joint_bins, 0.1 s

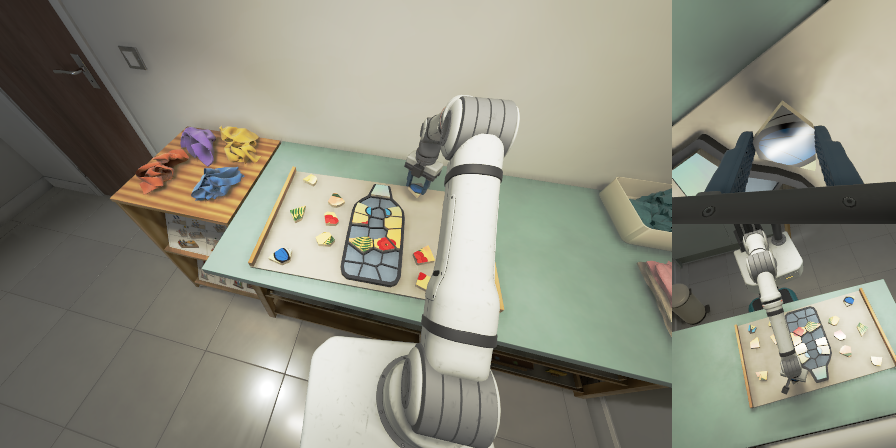R joints 6 53 75 0 52 32, 715 -71 76, 0 0 -100, -62 -79 0, 51. Torso joints 514. Base. Camera -1 156 739, 62 5 -79, 9 -100 0

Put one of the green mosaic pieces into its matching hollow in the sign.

125 125 134 128 125 104 81 128 128 128 128
